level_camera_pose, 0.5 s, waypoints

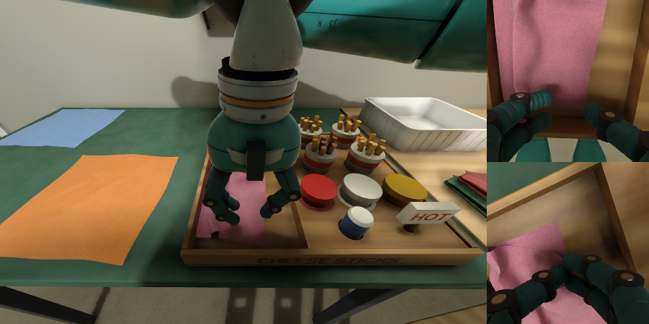R 24 223 319, 3 100 0, 94 -3 -35, 0, tips 0 -8 145, 12 3 147, -12 4 147. L 9 205 141, -1 100 0, 100 1 -1, 28, tips 0 23 145, 12 -22 146, -12 -22 146. Base. Head 0 40. Camera 273, 0 64 76, 100 0 0
R506556330503600500594497465000t500500500i500500500m500500500 L502551285499600500600501499028t500500500i500500500m500500500 B500500500 E500500

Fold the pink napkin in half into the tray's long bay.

R506556333503600500597497477000t500517492i500486494m500486494
